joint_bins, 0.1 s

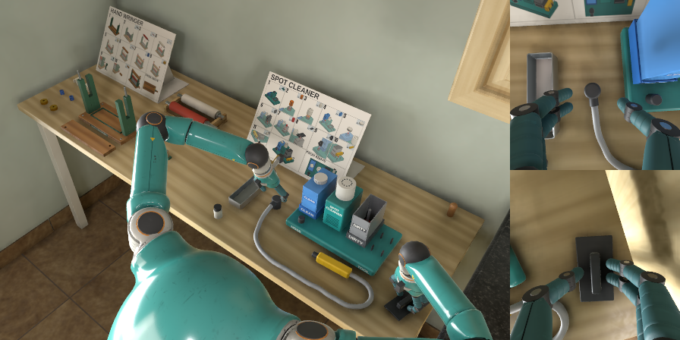R joints 88 83 -69 115 -100 77 -18, 494 -302 32, 17 -6 -98, -28 -96 1, 32, tips 0 -25 145, 12 24 147, -12 24 147. L joints 115 75 -93 116 -102 65 -25, 543 205 87, 38 -2 -93, -10 -99 -1, 64, tips 0 41 145, 12 -40 146, -12 -40 147. Torso joints 414. Base. Camera -340 -430 1219, 56 46 -69, 63 -78 0

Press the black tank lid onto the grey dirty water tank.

127 128 128 128 127 128 128 65 128 128 128 128 128 128 128 128 128 128 128 128 128 128 128 128 131 128 128 128 128 128 128 128 128 128 128 128 128 128
